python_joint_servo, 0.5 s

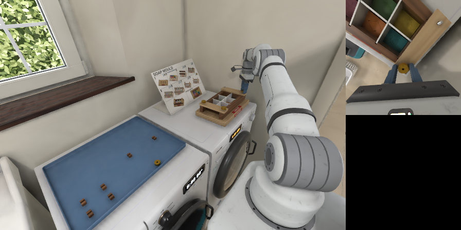R joints 60 69 35 0 76 -103, 440 -649 959, 0 1 -100, 68 -73 -1, 33. Torso joints 559. Base. Camera 78 351 1424, 61 -57 -54, -71 -70 -7
arm.servo_j([1.041, 1.204, 0.618, 0.004, 1.334, -1.793])
arm.gripper.move(0.033)
torso.move(0.559)
base.move(0.000, 0.000, 0.000)

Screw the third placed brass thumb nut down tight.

arm.servo_j([1.041, 1.206, 0.614, 0.004, 1.336, -1.784])
arm.gripper.move(0.000)
